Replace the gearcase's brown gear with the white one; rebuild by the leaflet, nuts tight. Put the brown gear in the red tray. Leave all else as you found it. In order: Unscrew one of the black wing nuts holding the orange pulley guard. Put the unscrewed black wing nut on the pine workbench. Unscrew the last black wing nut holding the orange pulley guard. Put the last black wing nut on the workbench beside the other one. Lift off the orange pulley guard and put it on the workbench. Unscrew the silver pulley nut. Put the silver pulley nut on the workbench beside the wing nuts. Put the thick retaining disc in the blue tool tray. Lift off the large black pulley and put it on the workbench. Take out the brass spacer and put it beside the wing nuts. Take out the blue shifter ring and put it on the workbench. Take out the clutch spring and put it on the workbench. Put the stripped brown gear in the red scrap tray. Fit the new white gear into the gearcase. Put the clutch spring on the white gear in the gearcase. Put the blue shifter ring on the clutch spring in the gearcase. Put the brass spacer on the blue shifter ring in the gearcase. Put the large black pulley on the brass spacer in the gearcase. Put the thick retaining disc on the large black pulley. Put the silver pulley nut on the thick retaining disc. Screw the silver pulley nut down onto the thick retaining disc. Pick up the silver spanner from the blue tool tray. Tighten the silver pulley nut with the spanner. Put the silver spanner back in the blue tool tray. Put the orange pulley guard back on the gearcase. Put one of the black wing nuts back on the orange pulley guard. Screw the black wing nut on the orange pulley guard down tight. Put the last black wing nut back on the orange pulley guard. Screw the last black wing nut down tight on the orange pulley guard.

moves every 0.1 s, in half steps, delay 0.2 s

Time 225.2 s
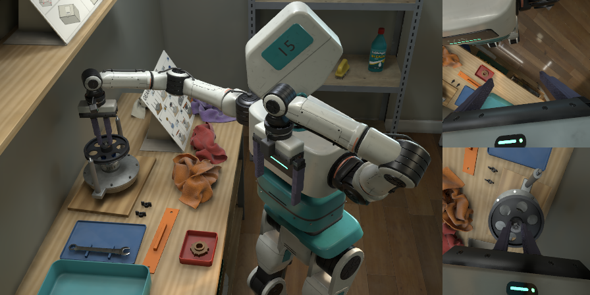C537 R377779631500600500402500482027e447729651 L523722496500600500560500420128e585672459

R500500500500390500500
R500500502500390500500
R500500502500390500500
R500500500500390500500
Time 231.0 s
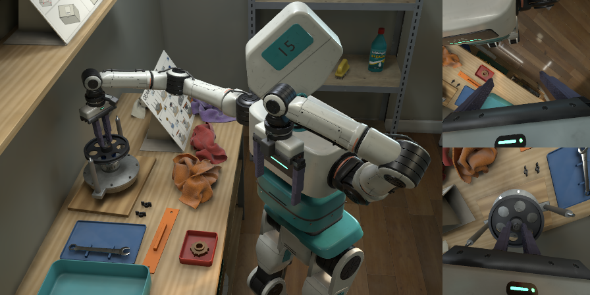C537 R377779631500600500457500410027e447729651 L523721496500600500560500420128e585672459

R500500500500390500500
R500500500500390500500
R500500500500392500500e502494500
R500500500500392500500
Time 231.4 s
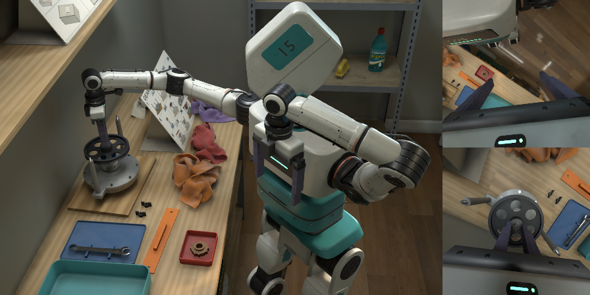C537 R377779631500600500538499408027e447730651 L523721497500600500560500420128e585672459

R500500500500390502500
R500502500500390502500
R500500500500390500500
R500500500502390500500
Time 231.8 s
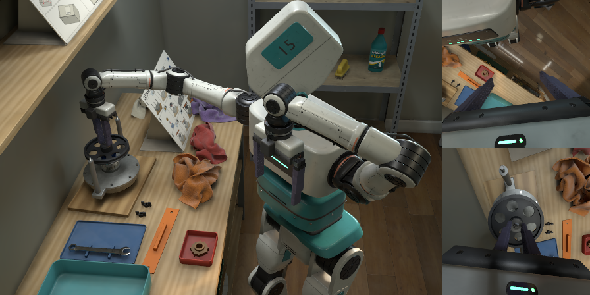C537 R377779631500600500594500466027e447729651 L523722496500600500560500420128e585672458

R500500500500390500500
R500500502500390500500
R500500500500398500500e502494502 Le500502500
R500500500500438500500
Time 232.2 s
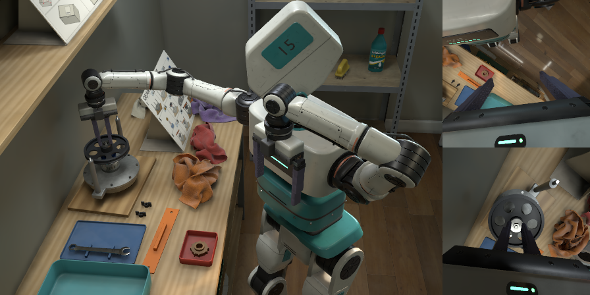C537 R377779631500600500588500548027e447730651 L523722496500600500560500420128e585672458

R500498500500478500500
R500500500
hold
R500500500500502500473
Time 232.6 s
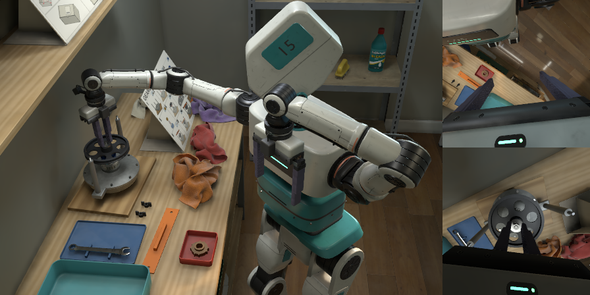C537 R377779631500600500563500578027e447729651 L523721496500600500560500420128e585672458

R500500500
hold
hold
hold
hold
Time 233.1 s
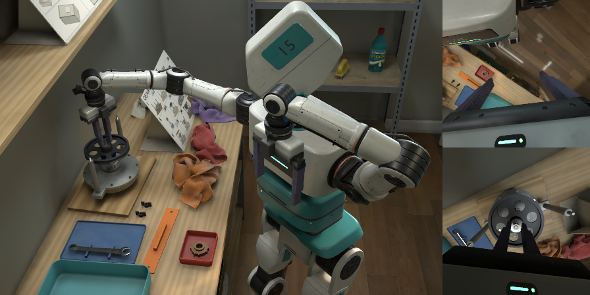C537 R377779631500600500564500577027e447729651 L523722497500600500560500420128e585672458

hold
hold
R500500500500508502500
R500500500500550502500
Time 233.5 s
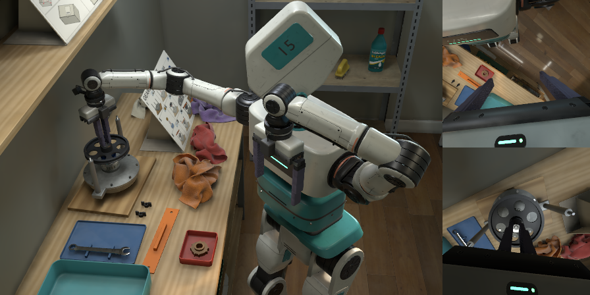C537 R377779631500600500564499577016e447729651 L523722496500600500560500420128e585672458

R500500500500594500500
R500500500500612500500
R500500500500614500500
R500500500500616500500
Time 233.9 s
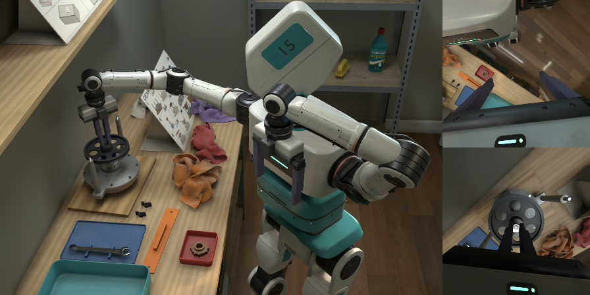C537 R377779631500600500592500539016e447729651 L523722497500600500560500420128e585672458

R500500500500612500500
R500500500500584500500e502494502 Le500502500
R500500500500554500500
R500500500500540500500
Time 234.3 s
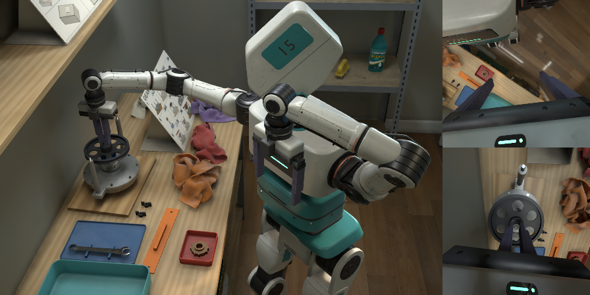C537 R377779631500600500591500458016e447729651 L523722497500600500560500420128e585672458

R500500500500538500500
R500500500500538500500
R500500500500544500500
R500500500500570500500
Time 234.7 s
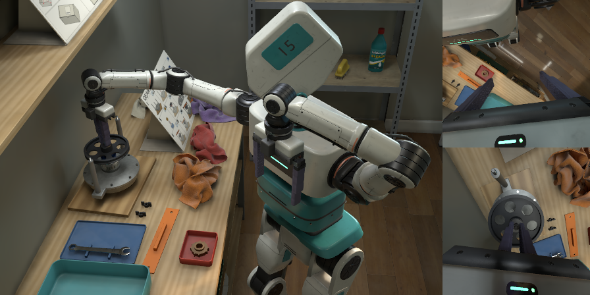C537 R377779631500600500573500431016e447729651 L523721497500600500560500420128e585672458

R500500500500600500500
R500500500500614500500
R500500500500616500500
R500500500500616500500
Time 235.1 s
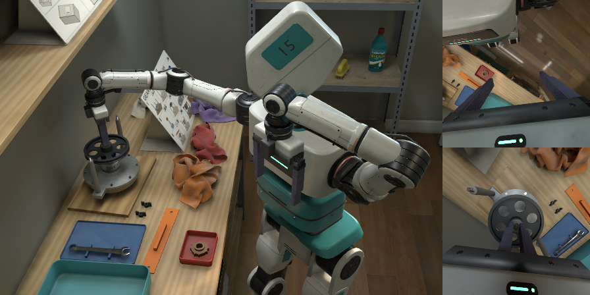C537 R377780631500600500520500402016e447730651 L523721497500600500560500420128e585672458

R500500500500612500500e502496500
R500500500500590500500
R500500500500566500500
R500500500500556500500
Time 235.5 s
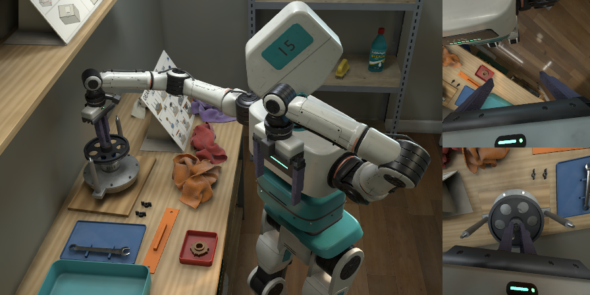C537 R377780630500600500440500420016e447729652 L523721497500600500560500420128e585672458

R500500500500550500500
R500500500500538500500
R500500500500526500500
R500500500500520500500
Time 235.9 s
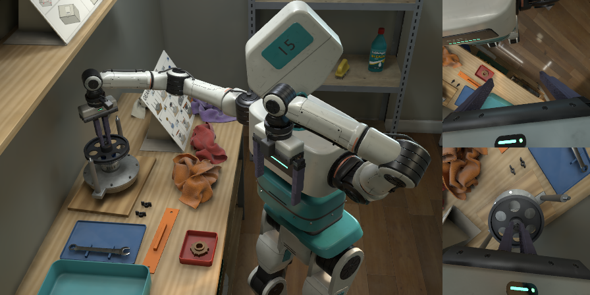C537 R377780630500600500414500450016e447730652 L523722496500600500560500420128e585672458

R500500500500518500500
R500500500500518500500
R500500500500518500500
R500500500500518500500
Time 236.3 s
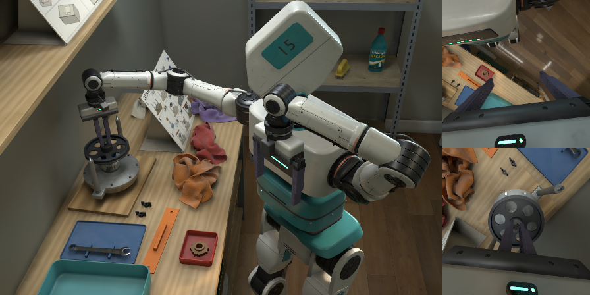C537 R377780630500600500407500463016e447730652 L523722497500600500560500420128e585672458

R500500500500498500500
hold
hold
hold
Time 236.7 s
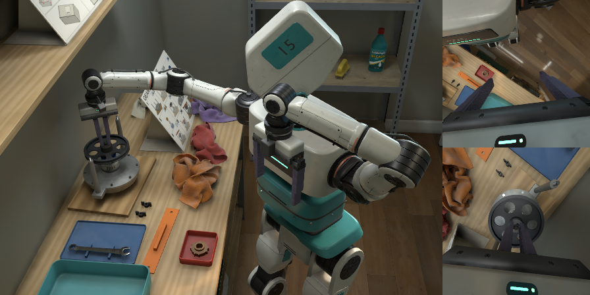C537 R377780630500600500405500468016e447730652 L523722496500600500560500420128e585672458

hold
R500500500500498500511
hold
hold
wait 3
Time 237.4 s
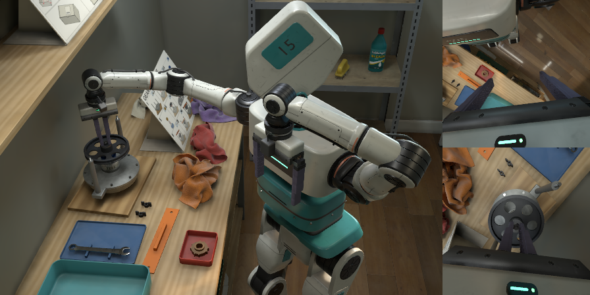C537 R377780630500600500406500467024e447730652 L523721496500600500560500420128e585672458

R500498500
R500486500
R500472500
R500460500
R500454500
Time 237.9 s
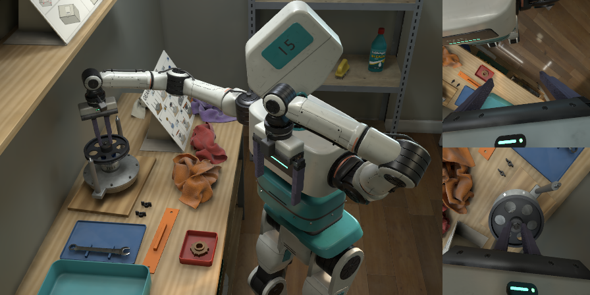C537 R377778631500600500406500466027e447729651 L523721497500600500560500420128e585672458

R500462500
R500474500
R500486500
hold
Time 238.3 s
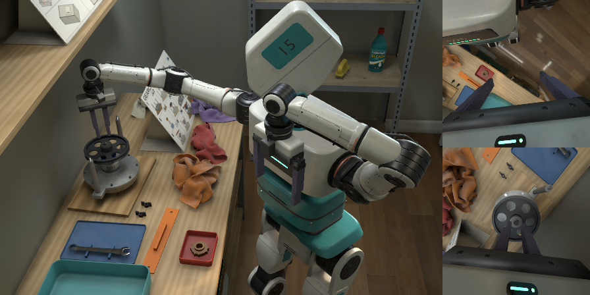C537 R377769631500600500406499466027e445727649 L523722496500600500560500420128e585672458

hold
hold
B500500504
B500500516
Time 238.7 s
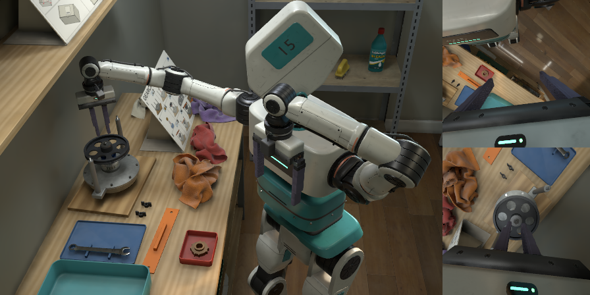C537 R377768631500600500406500467027e445727649 L523721497500600500560500420128e585672458

B500500533
R500500496 B500500549
R500498494 L502500498 B500500560
B500500564
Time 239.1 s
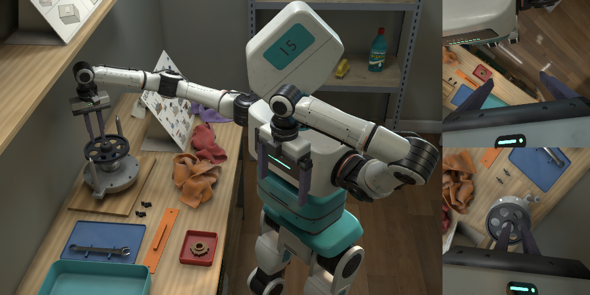C537 R372768614500600499409500458027e438727638 L529721494500600500567500426128e595672461

B500500564
B500500559
B500500548
B500500533
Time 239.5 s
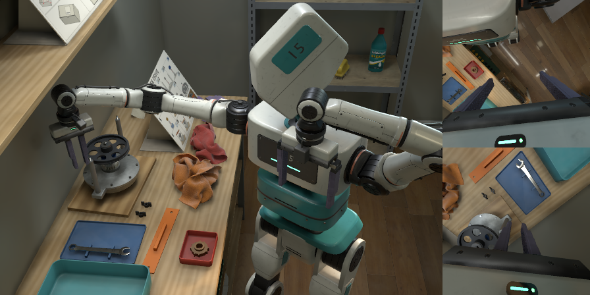C537 R366768577500600500419500441027e426727613 L544721490500600500580500440128e614672471

R499502504500500500500 B500500516
R498502506 L497500501
hold
hold
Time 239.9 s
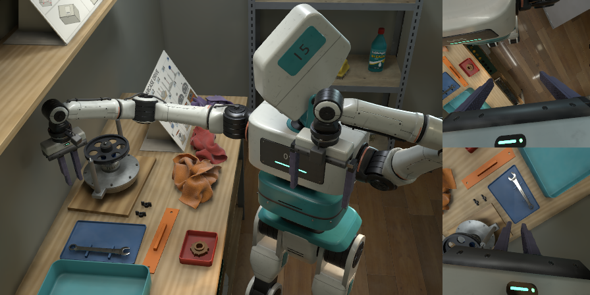C537 R365768565500600500423500436027e423727605 L548721489500600500584500446128e620672475

hold
R499510496500478500504
R499522491500452500500
R499534485500426500500
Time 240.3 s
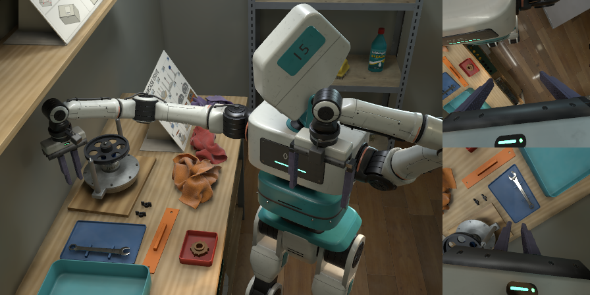C537 R365769565500600500427500431027e423727605 L548722489500600500584500445128e620672474

R499542478500408500500
R499546478500400500500
R499546478500398500500
R499546478500396500500
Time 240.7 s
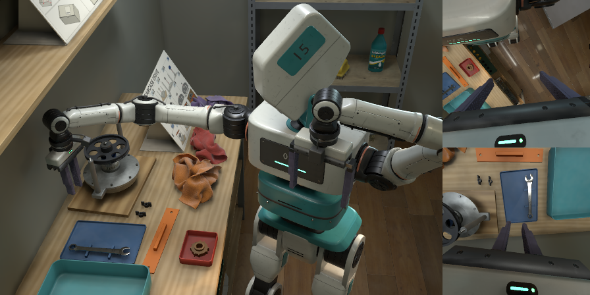C537 R365777561500600500484500401031e423730605 L548722489500600500584500445128e620672474

R499546478500396500500
R498546480500396500500e499506496
R496548480500396500500e499502491
R497546478498396499500e498508487
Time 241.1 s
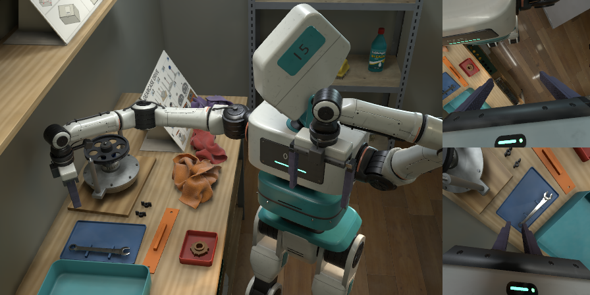C537 R365788557500600500559500419031e423732603 L548722489500600500584500445128e620672474

R499546478500396500500
R499546478499398502500
R499546478499398502500
R496546480500396500500
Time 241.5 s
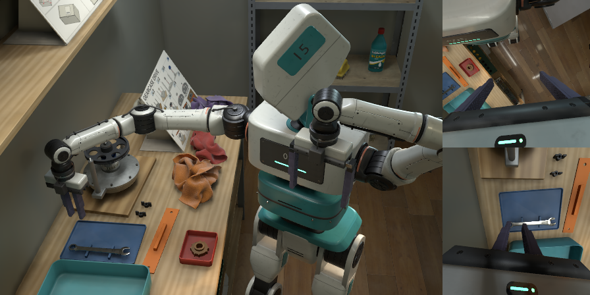C537 R364798552500600500599500485031e422735599 L548722489500600500584500445128e620672474

R497546478500396500500
R499546478500396500500
R499546478499396502500
R496544480499400502500e499510478
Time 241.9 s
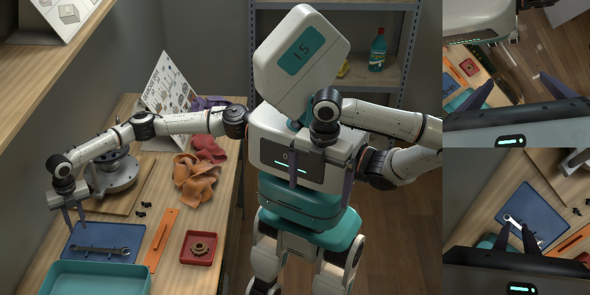C537 R364809547501600500580499560031e422739594 L548722489500600500584500445128e620672474

R498542482500406500500e498508474
R499532485500426500500
R499522489500450500500
R499512496497474501500
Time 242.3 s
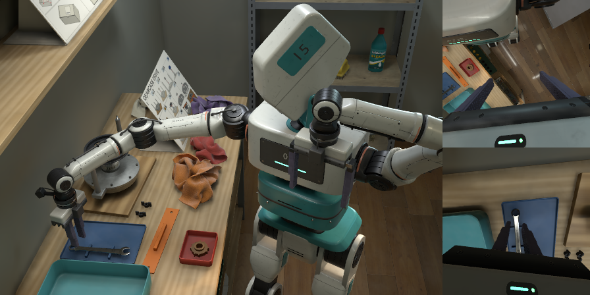C537 R364818543500600501524499597031e422741589 L548722489500600500584500445128e620672475

R498504499497492501500
hold
hold
hold
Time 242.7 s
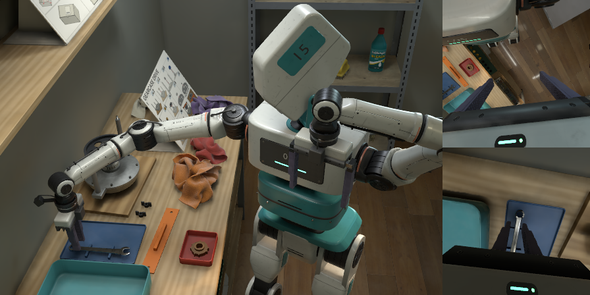C537 R363819542500600500512500599031e422742589 L548721489500600500584500445128e620672475

R501518504502502501500
R501536509502504501500
R502540507
R499530502
R500516500
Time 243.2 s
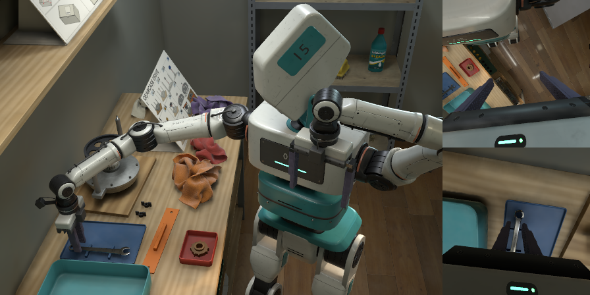C537 R364824543500600501514500599031e422744589 L548722489500600500584500445128e620672475

hold
hold
R500500500500500500469
hold
hold
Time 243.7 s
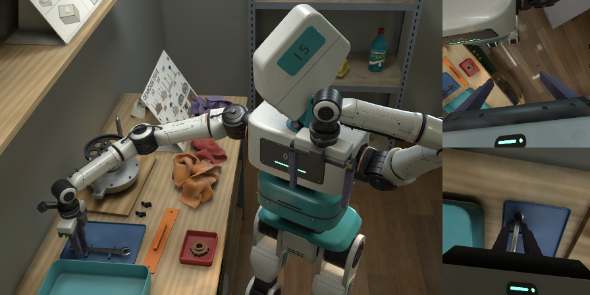C537 R364827544500600500514500599031e422745588 L548722489500600500584500445128e620672475

hold
hold
hold
hold
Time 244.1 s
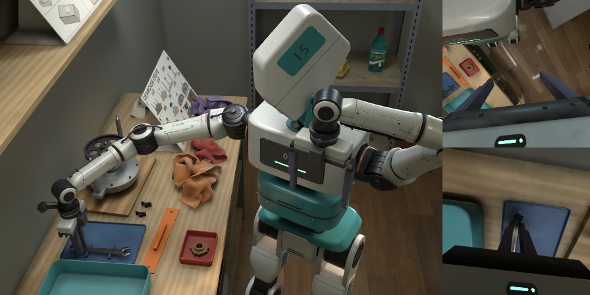C537 R364827544500600500514500599016e422745588 L548722489500600500584500445128e620672475

hold
R500478500
R501456503500502500500
R506440513498508499500
R514436528499516497500
R521438549501530498500
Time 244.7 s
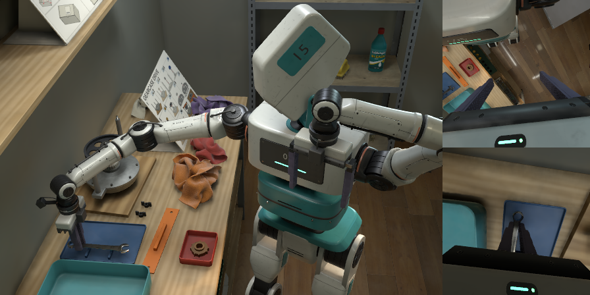C537 R364819545499600500517500599016e422742592 L548722489500600500584500445128e620672475

R530440567501542498500
R535438577499546497500
R536438580499548497500
R536440580501548496500
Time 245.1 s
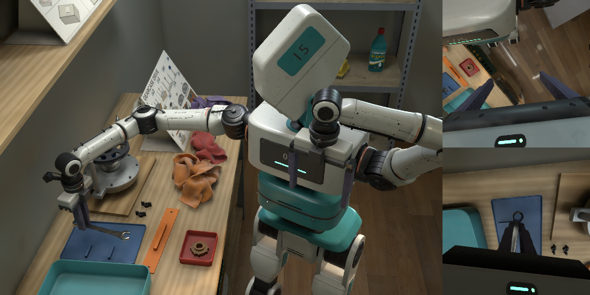C537 R370805558499600500544501590016e425736610 L548722489500600500584500445128e619672474

R534440579501548496500
R534438579501548498500
R535438577499548497500
R535438577499548497500
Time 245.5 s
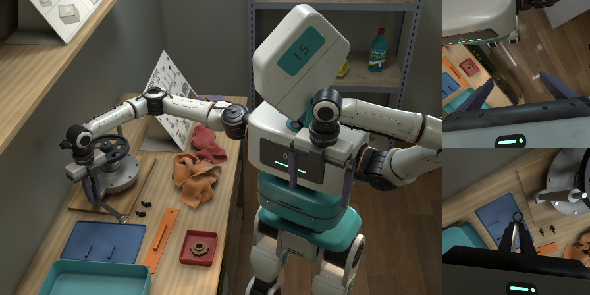C537 R377792576499600500573500568016e432729627 L548722489500600500584500445128e619672474

R534442579501548498500e542490557
R534452579501548498500
R534464579499550497500
R539472585499552497500
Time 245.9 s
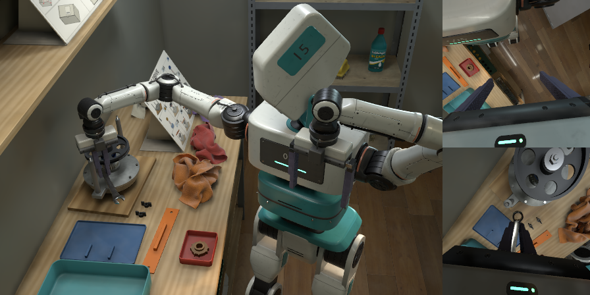C537 R385780593499600500593501537016e442726640 L548721489500600500584500445128e620672474

R539474589501554498500
R540476592501556498500e565472545
R542478595501558498500e572456542
R542476595500558500500e576456537
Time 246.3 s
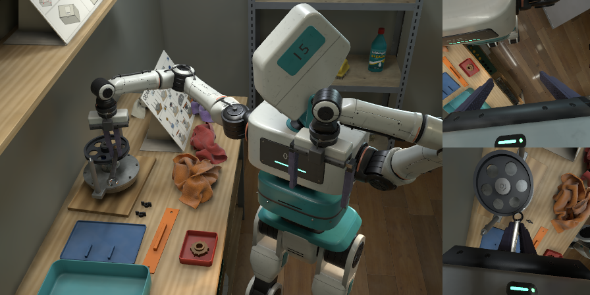C537 R393774613500600500600500496016e456722652 L548722489500600500584500445128e620672474

R540474592500556500500
R540474592498556499500
R540478592498556499500
R539480591500554500500
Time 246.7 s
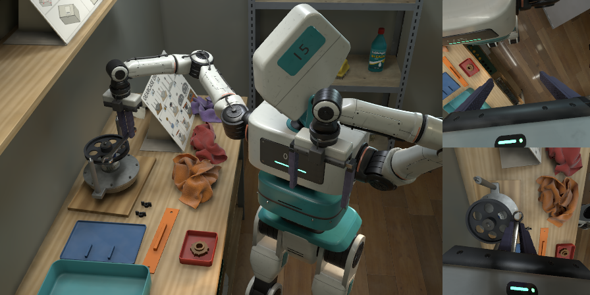C537 R403769633500600500589500454016e472715659 L548721489500600500584500445128e620672475

R536484586501552498500
R530506572501544498500
R524528555502534501500
R514540532502520501500
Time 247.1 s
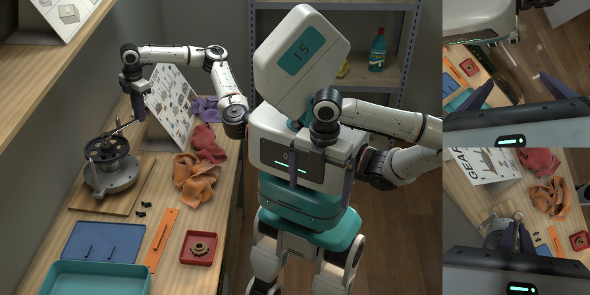C537 R410767652501600499564499423016e483714662 L548721489500600500584500445128e620672475

R506538513500508500500
R501522503
R500506500
hold
